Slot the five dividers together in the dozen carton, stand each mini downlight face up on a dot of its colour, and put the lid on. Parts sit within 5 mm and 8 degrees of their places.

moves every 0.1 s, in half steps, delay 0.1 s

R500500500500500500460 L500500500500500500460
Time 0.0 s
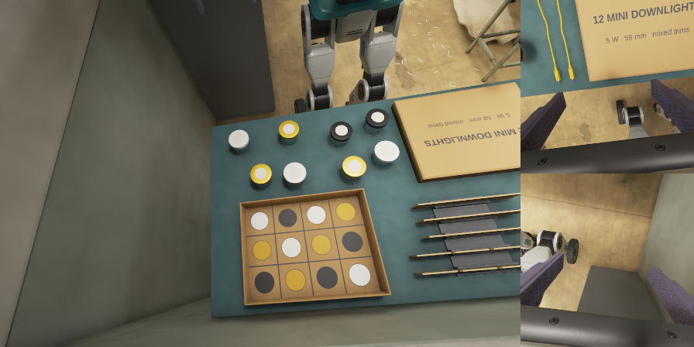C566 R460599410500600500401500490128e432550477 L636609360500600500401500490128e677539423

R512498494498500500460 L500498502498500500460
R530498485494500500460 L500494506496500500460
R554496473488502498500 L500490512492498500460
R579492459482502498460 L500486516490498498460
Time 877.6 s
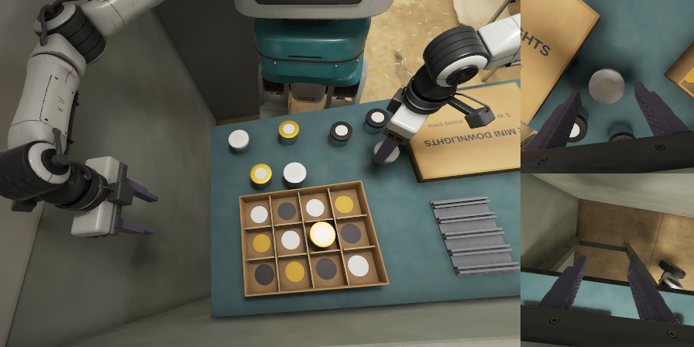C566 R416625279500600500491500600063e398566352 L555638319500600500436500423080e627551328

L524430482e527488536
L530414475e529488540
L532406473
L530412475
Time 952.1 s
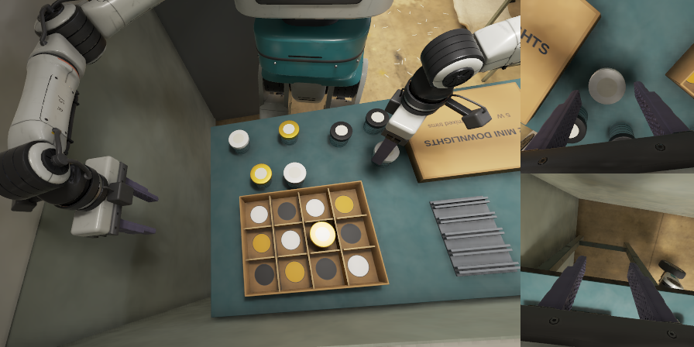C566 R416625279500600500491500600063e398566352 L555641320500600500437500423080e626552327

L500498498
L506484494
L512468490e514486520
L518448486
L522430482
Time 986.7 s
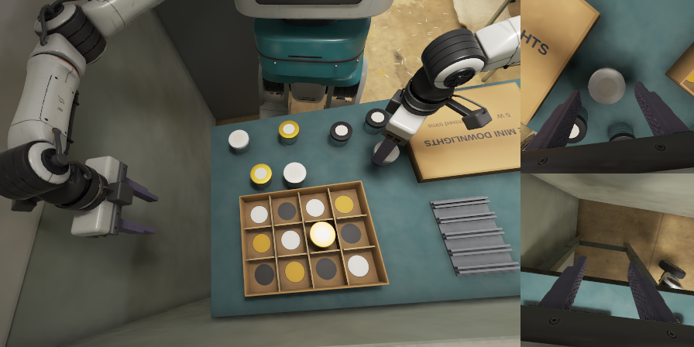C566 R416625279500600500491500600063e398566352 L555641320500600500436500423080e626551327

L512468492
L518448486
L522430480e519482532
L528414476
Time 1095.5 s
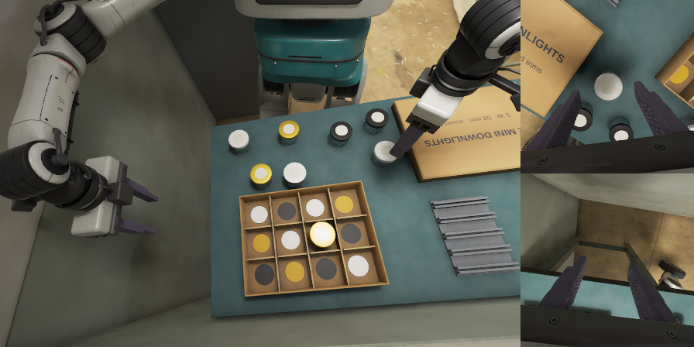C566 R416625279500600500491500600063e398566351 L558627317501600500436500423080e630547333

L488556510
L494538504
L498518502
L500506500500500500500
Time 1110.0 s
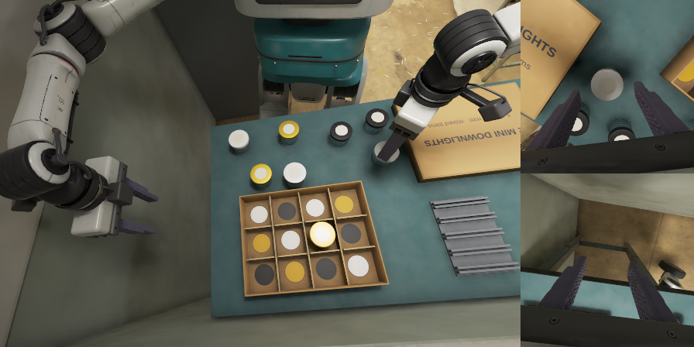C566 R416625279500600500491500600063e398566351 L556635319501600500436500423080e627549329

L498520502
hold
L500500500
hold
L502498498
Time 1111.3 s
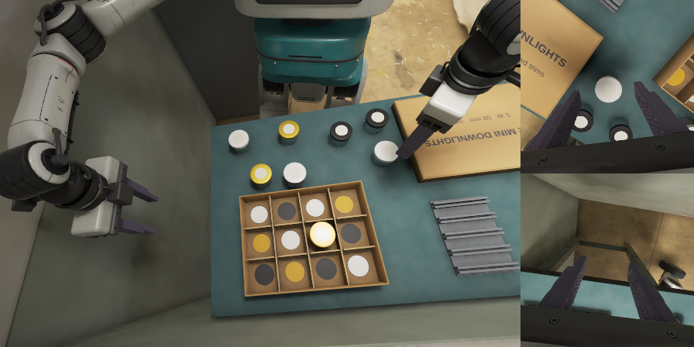C566 R416625279500600500491500600063e398566352 L562619314499600500436499423080e634547338

L518444486
L512462490
L506482494
hold
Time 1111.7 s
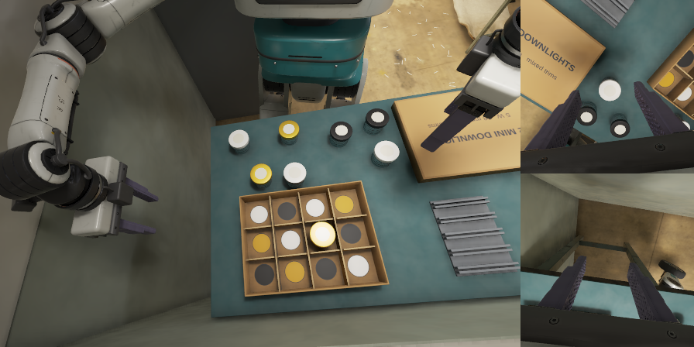C566 R416625279500600500491500600063e398566352 L566606311499600500436500423080e635546340

hold
hold
L494516506
L486534512
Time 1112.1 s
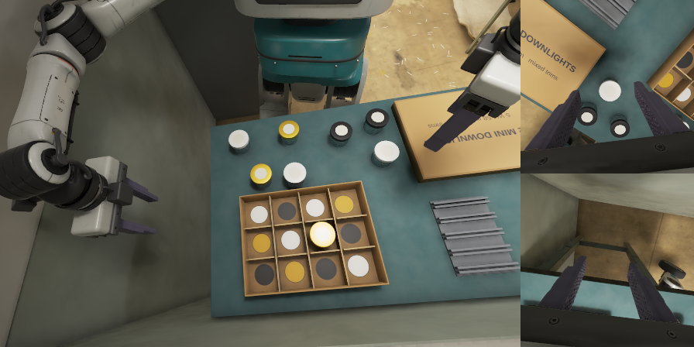C566 R416625279500600500491500600063e398566352 L566606310500600500436500423080e635546340

L478554518e492500488
L470570525e486500480
L466584529e479504470
L466592529e475506464
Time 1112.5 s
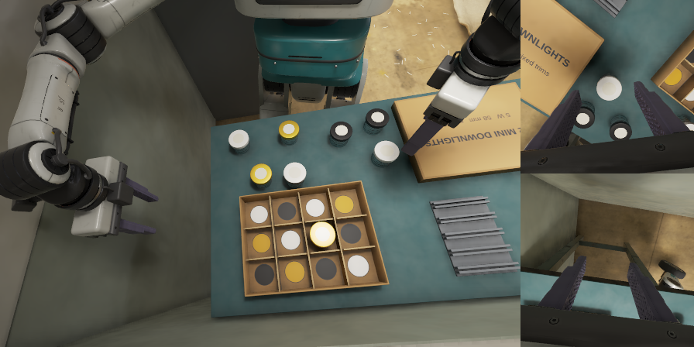C566 R416625279500600500491500600063e398566352 L561619315500600500436500423080e633546337

L472586524e473510464
L478574518e475518466
L488556510
L494538504
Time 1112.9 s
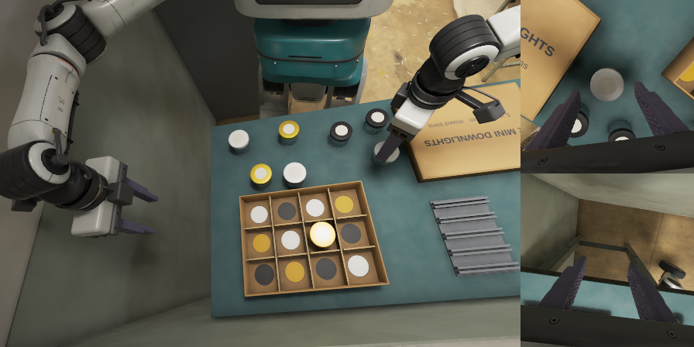C566 R416625279500600500491500600063e398566351 L555637320501600500436500423080e627548329

L498520500
hold
hold
hold
L506484498
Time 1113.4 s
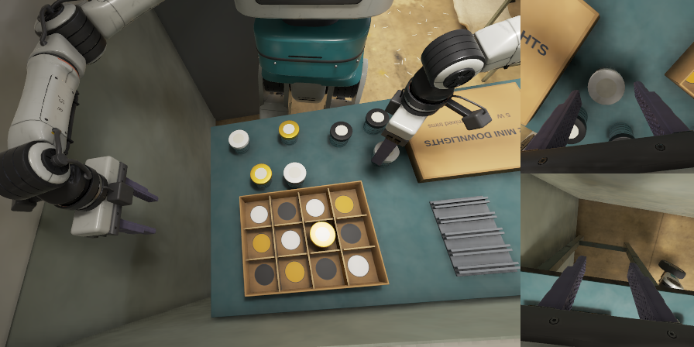C566 R416625279500600500491500600063e398566351 L555641320500600500436500423080e626550327

L510466492
L516446484
L524430480
L530414475
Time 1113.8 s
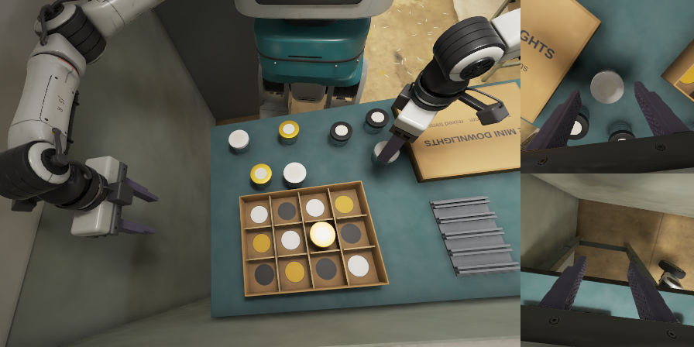C566 R416625279500600500491500600063e398566352 L557634318500600500436500423080e629549331

L532406473
L530412475
L526424480
L518444486
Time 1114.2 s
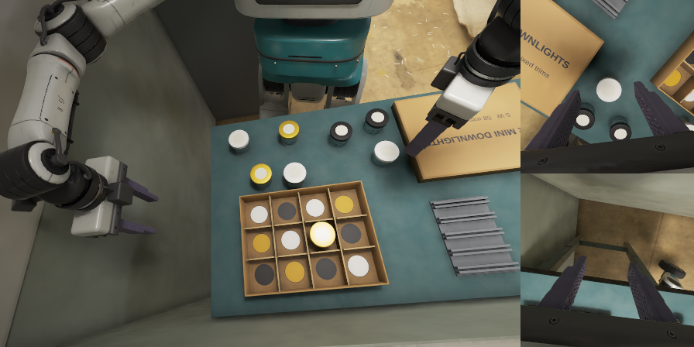C566 R416625279500600500491500600063e398566352 L563615313499600500436499423080e634548339

L512464490
L506484494
hold
L500500500
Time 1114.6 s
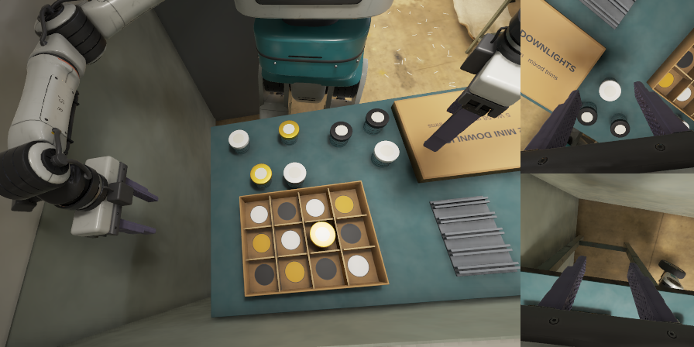C566 R416625279500600500491500600063e398566352 L566606310500600500436500423080e635547340

hold
L500502500
L494514504
L486532512
L478552518e490498488
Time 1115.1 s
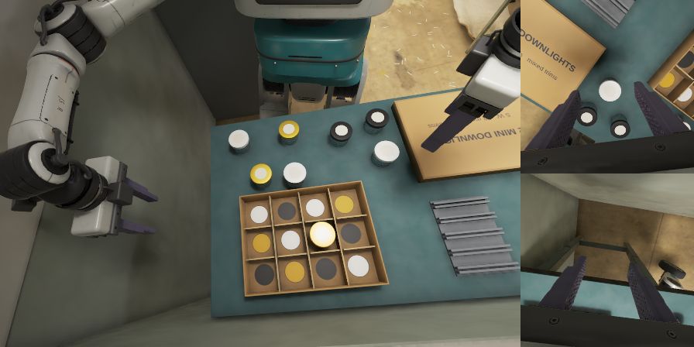C566 R416625279500600500491500600063e398566352 L565608311500600500436500423080e635547340

L472570524
L466584529
L465592531
L470586525
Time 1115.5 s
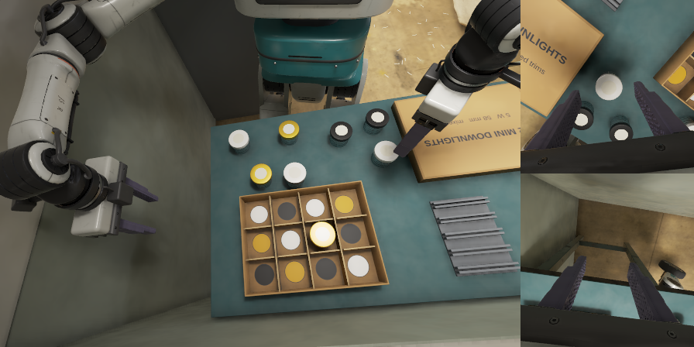C566 R416625279500600500491500600063e398566352 L559624316500600500436500423080e632548335

L478574518e475510468
L488556510
L494538504
L498520500
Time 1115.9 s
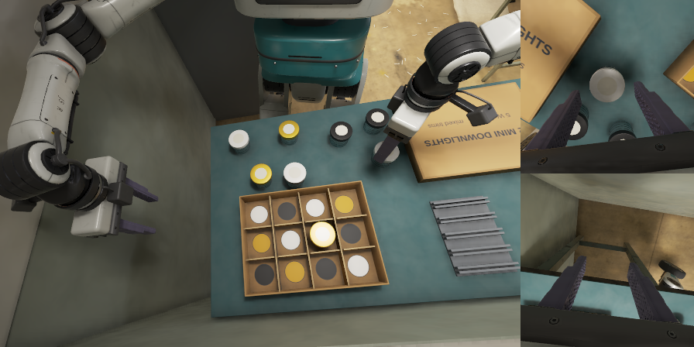C566 R416625279500600500491500600063e398566351 L555639320500600500436500423080e627550328

hold
hold
hold
L506484496
L512466492
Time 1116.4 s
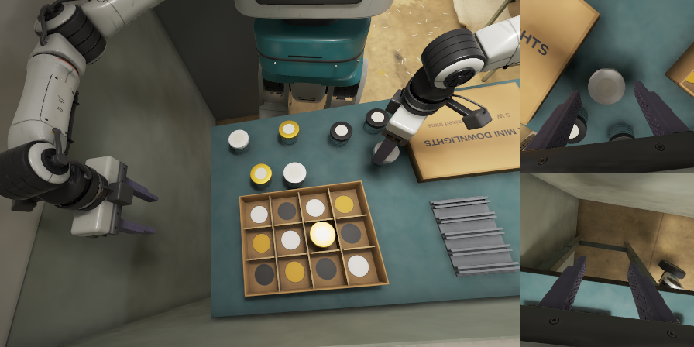C566 R416625279500600500491500600063e398566352 L555641320500600500436500423080e626551327

L518446486
L522430480
L528414476e521482536
L532406473
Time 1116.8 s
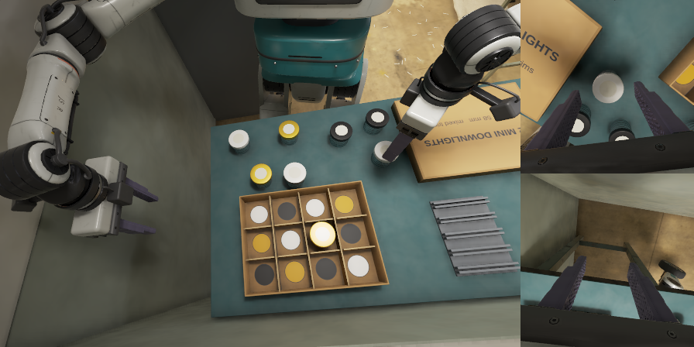C566 R416625279500600500491500600063e398566352 L558630317500600500436500423080e631550333

L530412475
L526426480
L520446486
L512464490
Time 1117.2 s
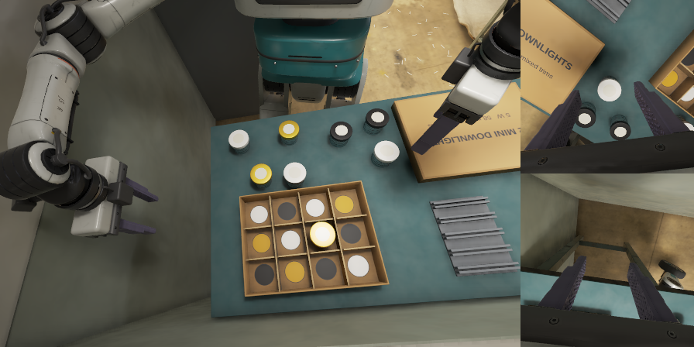C566 R416625279500600500491500600063e398566352 L565611312499600500436499423080e635547340

L506482494
hold
hold
hold
hold
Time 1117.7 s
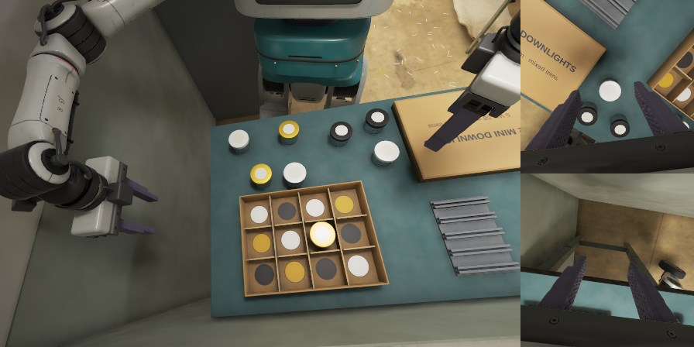C566 R416625279500600500491500600063e398566352 L566606310500600500436500423080e635547340

L494514506
L486532512
L478554518e490498488
L470570525
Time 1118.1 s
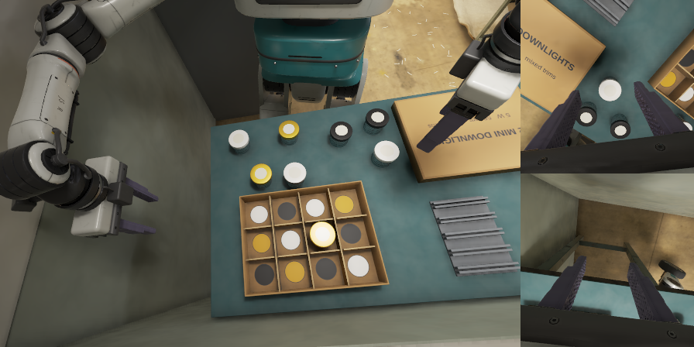C566 R416625279500600500491500600063e398566352 L564611312500600500436500423080e635547339

L466584529500500500500
L464592529
L470586525
L478574518e475512468
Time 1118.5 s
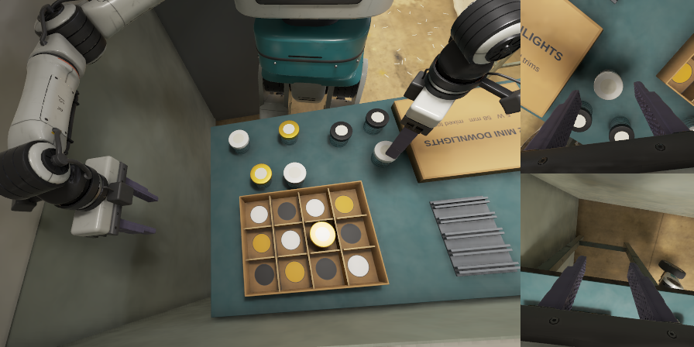C566 R416625279500600500491500600063e398566352 L557629318501600500436501423080e630548333

L488556510e482510478
L494538504e494510488
L498520502
L500506500
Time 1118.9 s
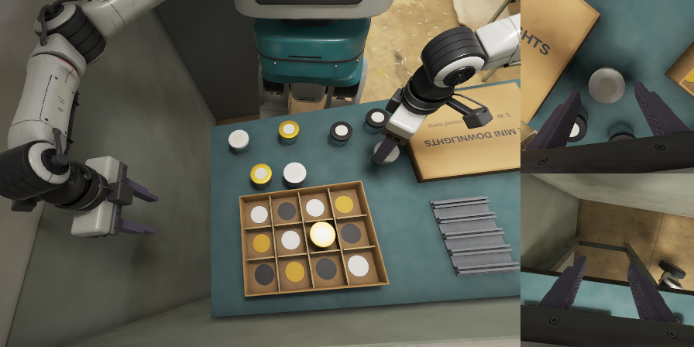C566 R416625279500600500491500600063e398566351 L555641320501600500436501423080e626550327

hold
hold
hold
L506484496
L512466490
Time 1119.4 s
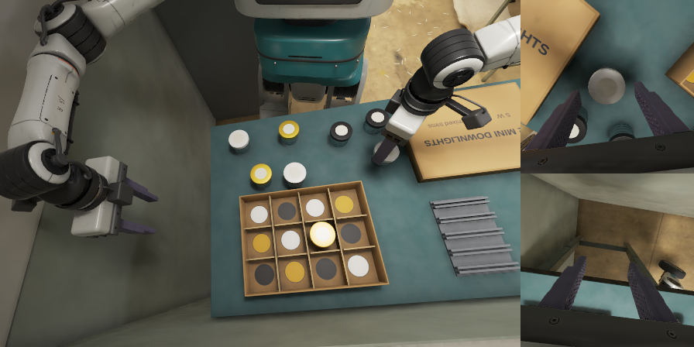C566 R416625279500600500491500600063e398566352 L555640320500600500436500423080e626551327

L518446486
L524430482
L528414476
L532406473e521484536
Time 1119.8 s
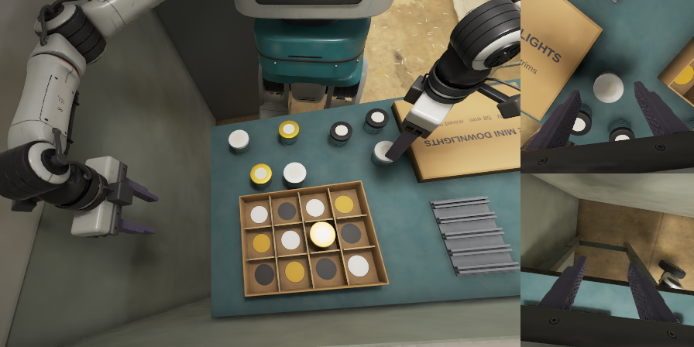C566 R416625279500600500491500600063e398566352 L559627316500600500436500423080e631549333

L530412475e514484528
L526426480e506486518
L518446484
L512464488
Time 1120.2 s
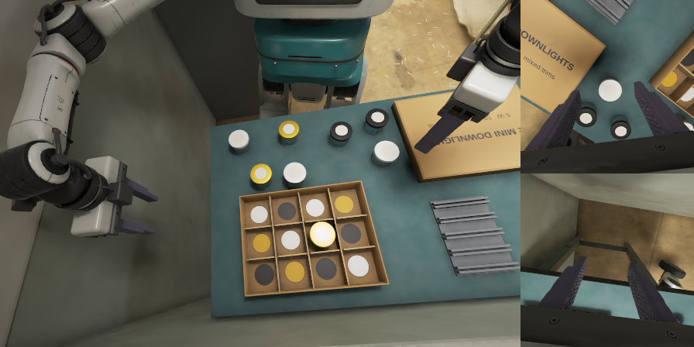C566 R416625279500600500491500600063e398566352 L565609311500600500436500423080e635547340

L506482494
hold
L500500500
hold
L498504502
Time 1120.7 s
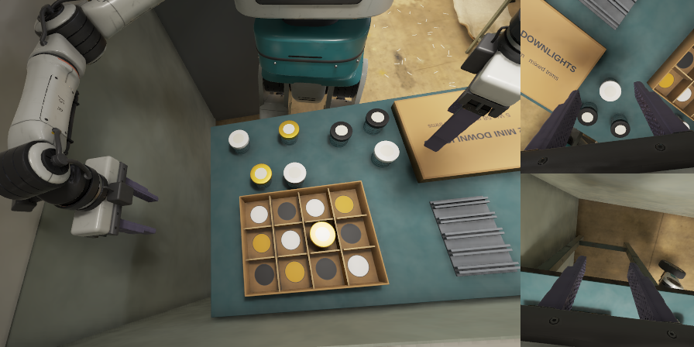C566 R416625279500600500491500600063e398566352 L566606310500600500436500423080e635546340

L494516506
L488532510
L478552516
L470570525
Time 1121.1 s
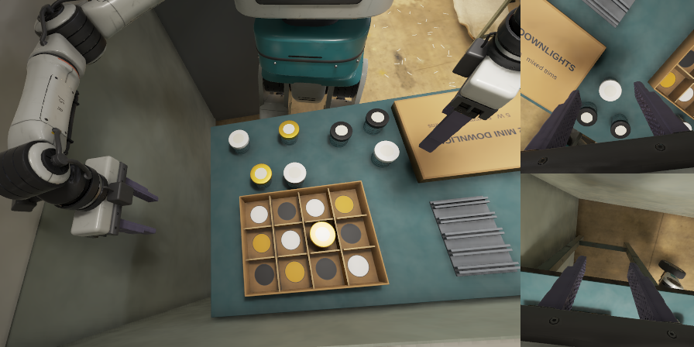C566 R416625279500600500491500600063e398566352 L565609311500600500436500423080e634546339

L466584529e482504472
L464592529e475504464
L470586525e475510464
L480574518e481514470
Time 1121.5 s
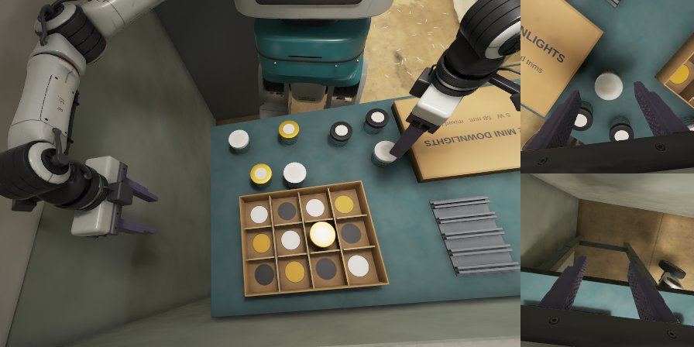C566 R416625279500600500491500600063e398566351 L558627317501600500436501423080e630547333

L488556510
L494538506
L498520502
hold
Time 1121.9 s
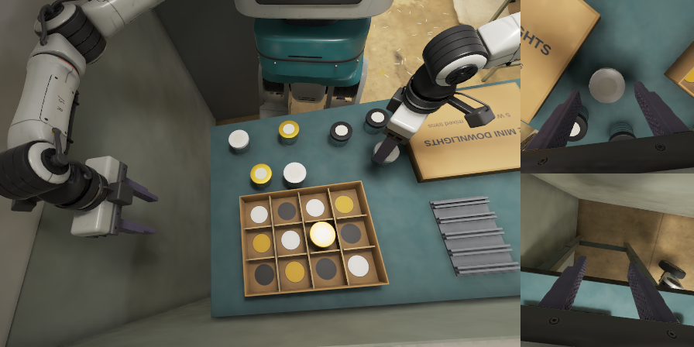C566 R416625279500600500491500600063e398566351 L555640320501600500436501423080e626550327

hold
hold
L504484496
L510466490
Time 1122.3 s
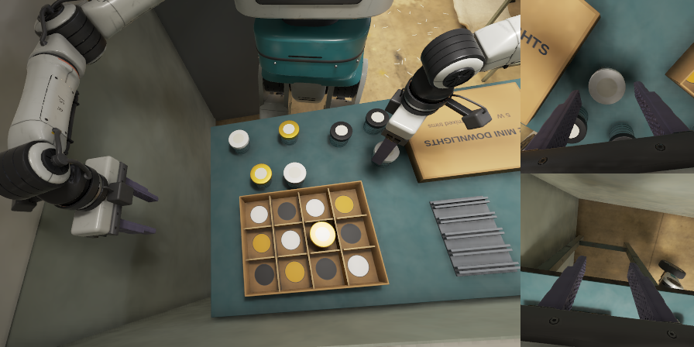C566 R416625279500600500491500600063e398566352 L555640320500600500436500423080e626551327

L518446484
L524430480
L530414475
L532406473e525484538
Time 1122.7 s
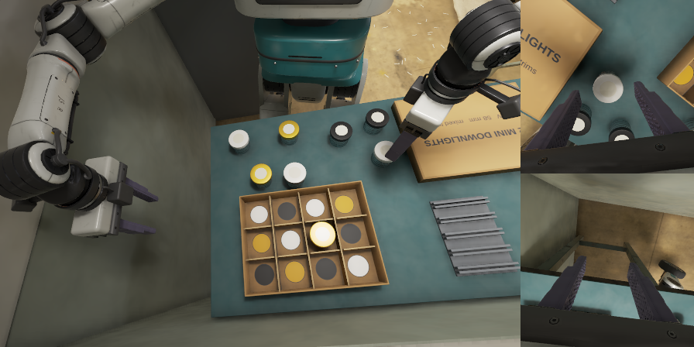C566 R416625279500600500491500600063e398566352 L559627316500600500436500423080e631549333

L530412477e515482530
L526426480e508486520
L518446484
L512464490
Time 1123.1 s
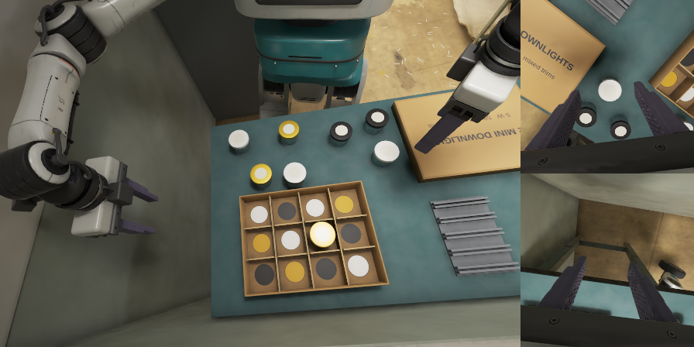C566 R416625279500600500491500600063e398566352 L565609311500600500436500423080e635546340

L506482494
hold
L500500500
hold
L498504502
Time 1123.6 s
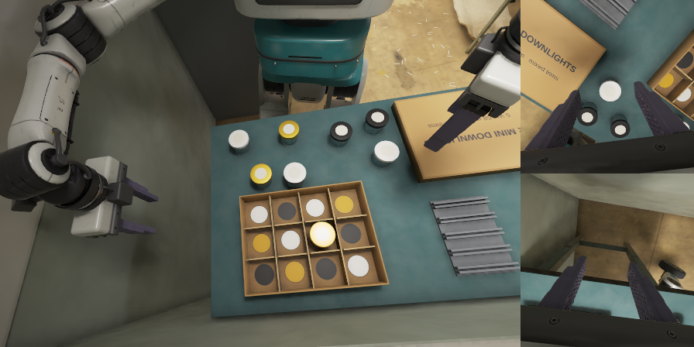C566 R416625279500600500491500600063e398566351 L566606310500600500436500423080e635546340

L494516506
L488532510
L478552516
L470570525
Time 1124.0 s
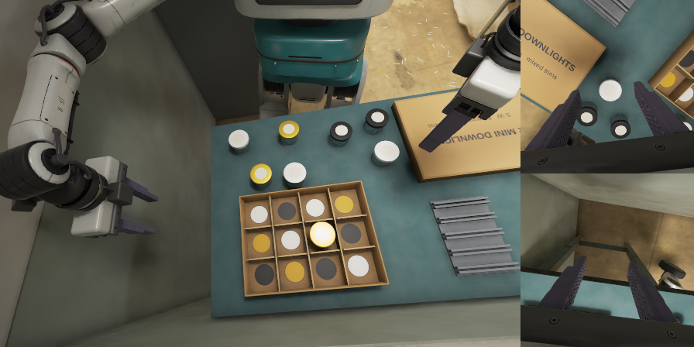C566 R416625279500600500491500600063e398566351 L565609311500600500436500423080e634546340

L466584529e484504472
L464592529e477504464
L470586525e477508464
L478574518
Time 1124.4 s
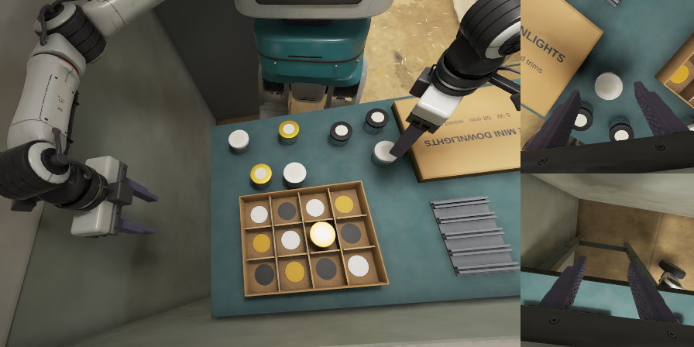C566 R416625279500600500491500600063e398566351 L558627317501600500436501423080e630547333

L488556510
L494538506
L498520502
hold
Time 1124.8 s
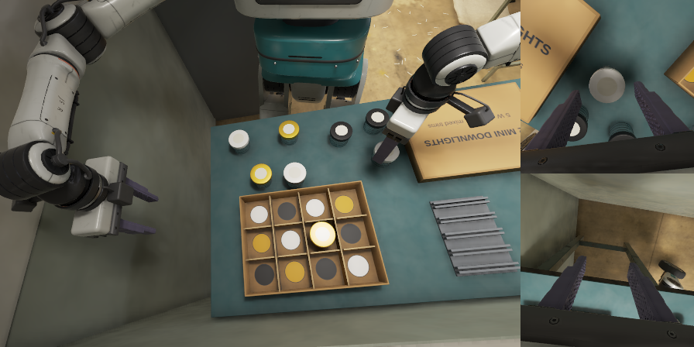C566 R416625279500600500491500600063e398566351 L555640320501600500436501423080e626550327

hold
hold
L506484496
L512466490
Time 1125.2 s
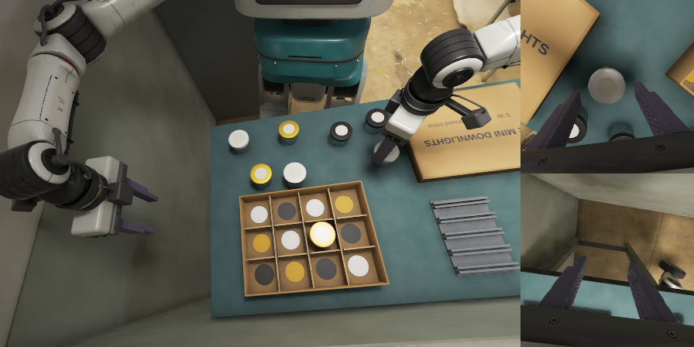C566 R416625279500600500491500600063e398566352 L555640320500600500436500423080e626550327

L518446484
L524430480
L528414476e527484540
L532406473500500500500e523484538
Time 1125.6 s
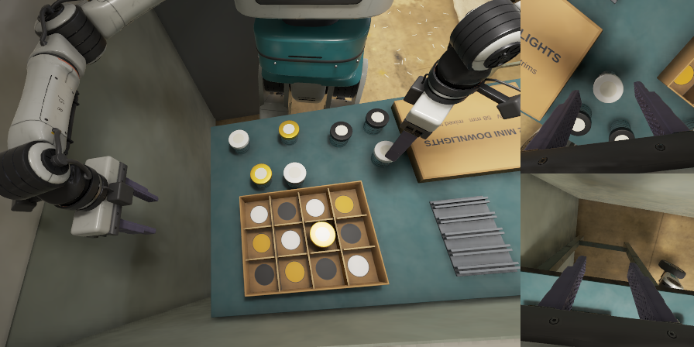C566 R416625279500600500491500600063e398566352 L559627316500600500436500423080e631549333

L530412477e517488530
L526426480e508488518
L518446484
L512464490
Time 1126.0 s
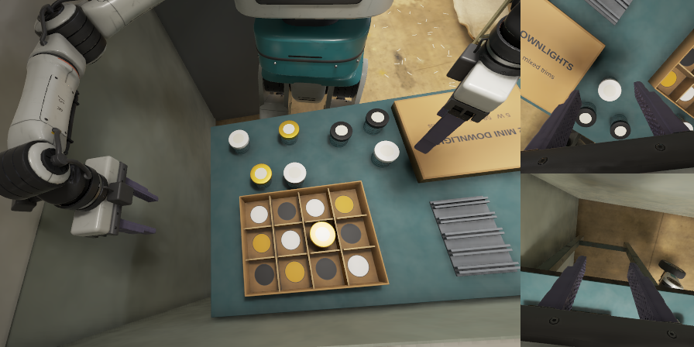C566 R416625279500600500491500600063e398566352 L565609311499600500436499423080e635546340

L506482496
hold
hold
hold
L494516504
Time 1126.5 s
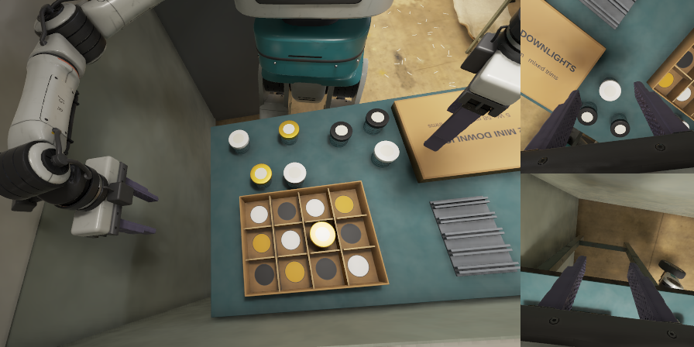C566 R416625279500600500491500600063e398566352 L566606310500600500436500423080e635545341

L486534510
L478554518
L472570524
L466584529e482504472
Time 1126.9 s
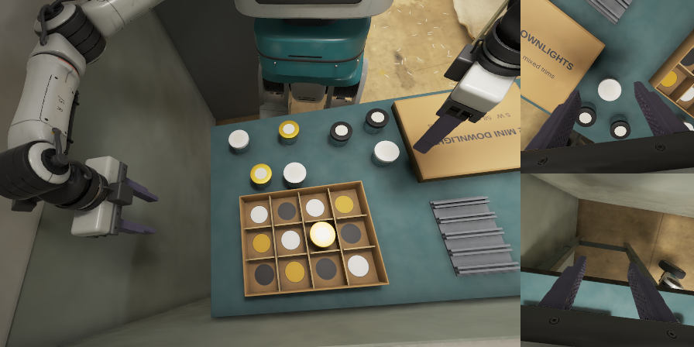C566 R416625279500600500491500600063e398566352 L564613313500600500436500423080e634546339

L464592529e475502464
L470586525e475508464
L480574518
L488554510
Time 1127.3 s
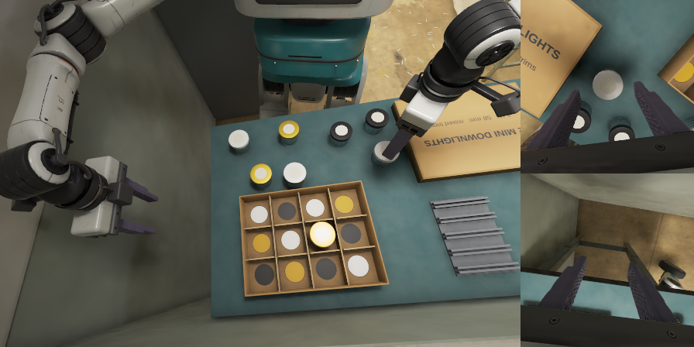C566 R416625279500600500491500600063e398566352 L557632318501600500436500423080e628547331

L494538504
L498520500
hold
hold
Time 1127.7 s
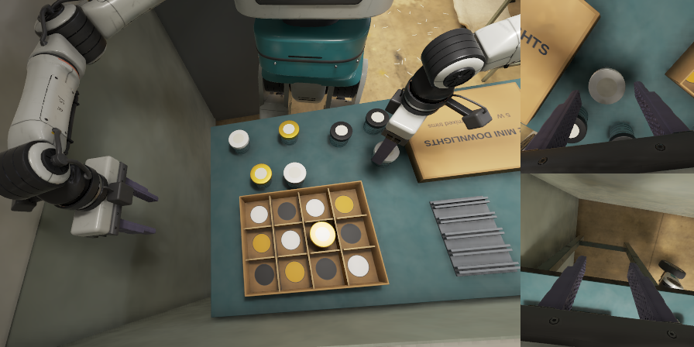C566 R416625279500600500491500600063e398566352 L555641320500600500436500423080e626550327

L506484496
L512466492
L518446486
L524430480
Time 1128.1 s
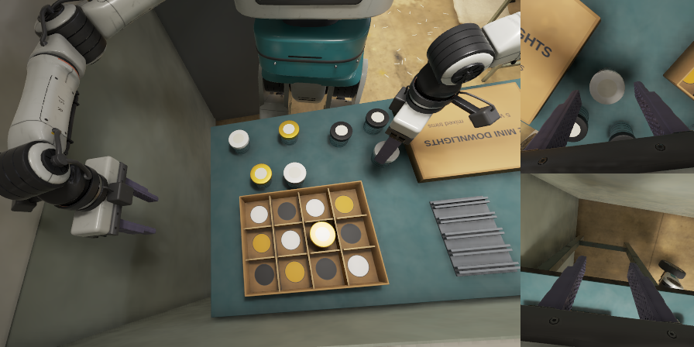C566 R416625279500600500491500600063e398566351 L556637319500600500436500423080e628550329

L528414476
L532406473
L530412475
L526426480
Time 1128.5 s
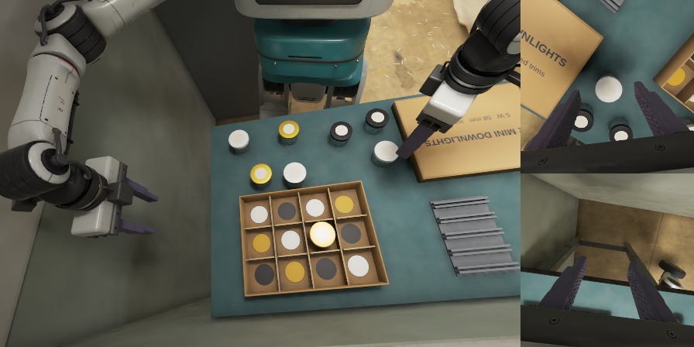C566 R416625279500600500491500600063e398566351 L562619314499600500436499423080e634548337

L518446486
L512464490
L506482494
hold
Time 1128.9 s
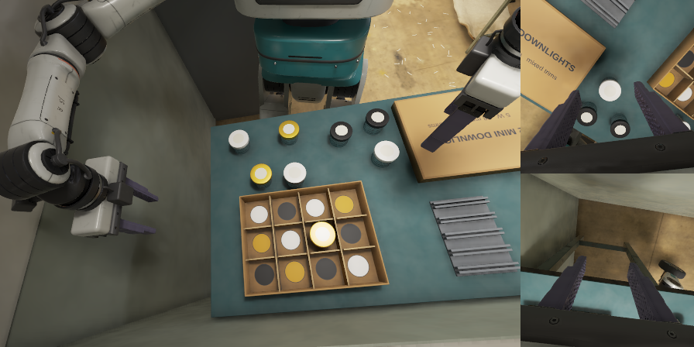C566 R416625279500600500491500600063e398566351 L566607311500600500436500423080e635547340

L500500500
hold
L500502500
L494514504
L486532510e496498494
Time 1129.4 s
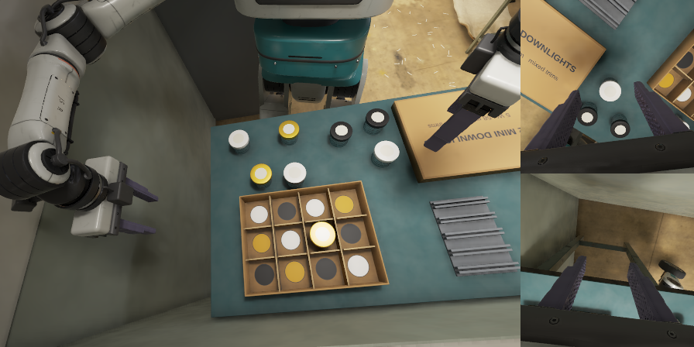C566 R416625279500600500491500600063e398566351 L566606310500600500436500423080e635547340

L478554518e494500490
L470570525e490504480
L466584529e481508470
L465592531e477508464
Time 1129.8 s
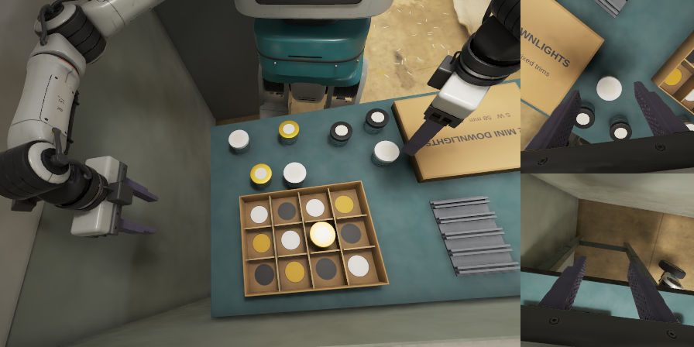C566 R416625279500600500491500600063e398566352 L561619315500600500436500423080e633547337

L470586525e475512464
L478572516e479514468
L488556510e486514478
L494540506
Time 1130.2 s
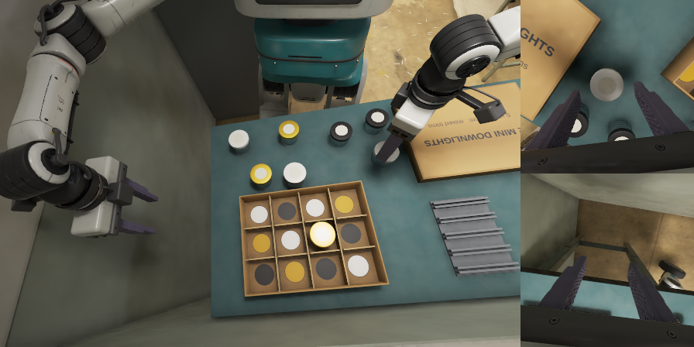C566 R416625279500600500491500600063e398566352 L555637319500600500436500423080e627549329

L498520502
hold
hold
hold
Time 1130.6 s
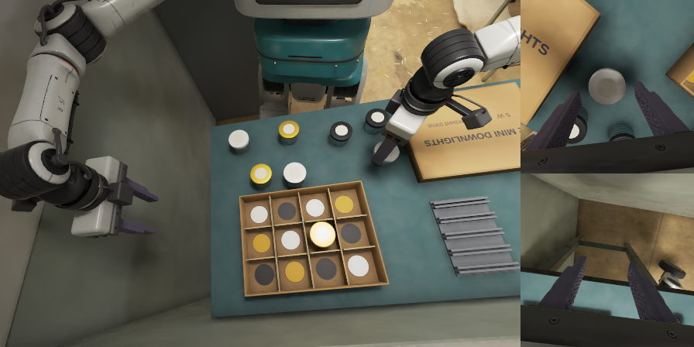C566 R416625279500600500491500600063e398566351 L555641320500600500436500423080e626551327

hold
L504484496
L510466490
L518448484
L524430480
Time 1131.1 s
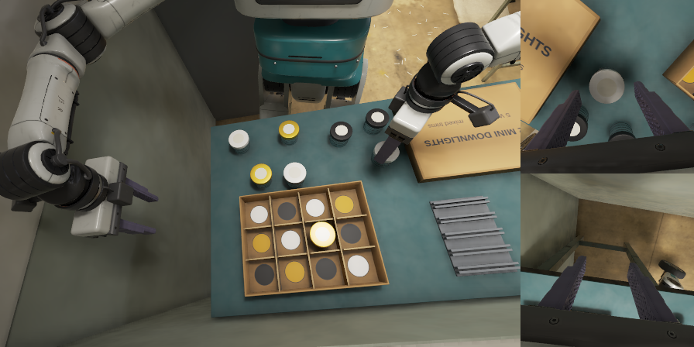C566 R416625279500600500491500600063e398566352 L556637319500600500436500423080e628550329

L530414477
L532406473
L530412475e514484528
L526426480e508482520
